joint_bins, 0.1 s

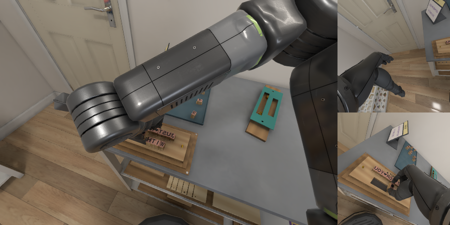R joints 136 8 -103 118 88 -95 135, 419 -1 73, 0 0 -100, 87 -49 0, 7, tips 15 30 124, 16 60 125, 7 45 63, -10 43 56, -22 42 51. L joints 25 114 33 118 111 -84 38, 385 335 276, 0 0 -100, -100 0 0, 96, tips 15 12 123, 21 -106 124, 4 -106 125, -13 -107 122, -28 -104 102. Torso joints 136. Base. Head -12 35. Camera 199 -15 404, 64 -17 -75, -20 -98 5

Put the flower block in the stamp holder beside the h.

126 126 127 128 127 128 130 0 128 128 128 128 128 128 128 128 128 128 128 128 128 128 128 128 128 128 128 128 128 128 255 128 128 128 128 128 128 128 128 128 128 128 128 128 128 128 128 128 128 128 128 128
